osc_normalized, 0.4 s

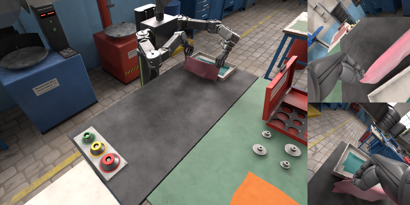R 324 26 952, 0 2 -100, 24 97 2, 0, tips 13 24 103, 17 34 102, 4 35 104, -11 38 102, -23 40 92. L 590 28 951, 0 -2 -100, -1 100 -2, 0, tips 11 -33 103, 19 -41 105, 4 -45 104, -11 -38 102, -23 -40 92. Base. Camera 1055 -1048 1659, -53 49 -69, 71 70 -4

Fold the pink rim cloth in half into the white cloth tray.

[-0.004, 0.361, -0.249, 0.000, 0.000, 0.000, 1.00, 0.000, 0.000, 0.000, 0.000, 0.000, 0.000, 0.000, 0.000, 0.000, 0.000, 0.000, 0.000, 0.000, 0.000, 0.000, -0.005, 0.357, -0.250, 0.000, 0.000, -0.007, 1.00, 0.000, 0.000, 0.000, 0.000, 0.000, 0.000, 0.000, 0.000, 0.000, 0.000, 0.000, 0.000, 0.000, 0.000, 0.000, 0.000, 0.000, 0.000]
